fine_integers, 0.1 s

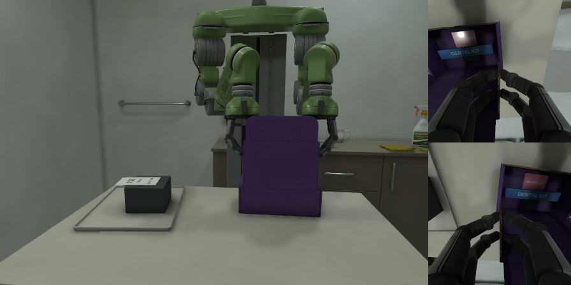R 526 -40 171, 15 2 -99, -13 99 0, 0, tips 18 -5 147, 18 8 146, -18 7 146, -18 -6 146. L 527 164 172, 15 -1 -99, 12 99 0, 0, tips 18 5 147, 18 -8 146, -18 -7 146, -18 6 146. Base. Camera 1388 -5 341, -98 -13 -17, -13 99 0
52630,-3984,17051,-1949,29869,122,0,1847,-491,14662,1842,836,14623,-1842,747,14585,-1842,-610,14577,52712,16383,17190,1855,29865,-76,0,1846,537,14656,1842,-799,14633,-1842,-738,14603,-1842,618,14555,0,0,0

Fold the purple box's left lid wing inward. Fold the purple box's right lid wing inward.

51674,-3500,16669,-231,29031,50,0,1841,899,13947,1842,-1077,13648,-1842,-1014,13686,-1842,1038,13691,51809,15934,16738,110,28992,-46,0,1843,-813,13968,1842,1046,13744,-1842,1048,13707,-1842,-991,13753,10,18,-3
